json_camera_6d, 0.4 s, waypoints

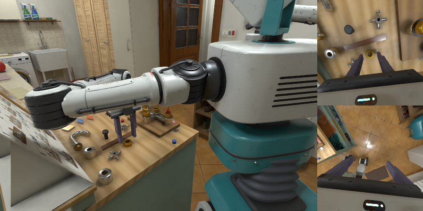R 460 -168 861, 2 91 42, 98 -9 16, 128. L -133 132 761, 2 91 42, 78 -28 56, 54. Base. Camera 481, -2 -91 -42
{"right": {"position": [0.460, -0.168, 0.861], "rotation": [-0.184, -0.413, 0.892, 0.983, -0.095, 0.159], "gripper": 0.128}, "left": {"position": [-0.133, 0.132, 0.761], "rotation": [-0.621, -0.317, 0.717, 0.783, -0.279, 0.555], "gripper": 0.054}, "base": [0.000, 0.000, 0.000]}

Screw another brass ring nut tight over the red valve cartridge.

{"right": {"position": [0.460, -0.168, 0.861], "rotation": [-0.184, -0.413, 0.892, 0.983, -0.096, 0.159], "gripper": 0.128}, "left": {"position": [-0.133, 0.134, 0.762], "rotation": [-0.621, -0.317, 0.717, 0.783, -0.274, 0.558], "gripper": 0.054}, "base": [0.000, 0.000, 0.000]}
